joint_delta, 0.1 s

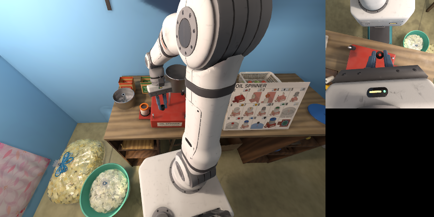R joints -7 10 122 1 77 2, 359 43 211, -47 -4 -88, -8 100 -1, 21. Torso joints 505. Base. Camera -5 132 689, 59 -15 -80, -24 -97 0

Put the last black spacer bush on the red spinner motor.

R432550446496504489494
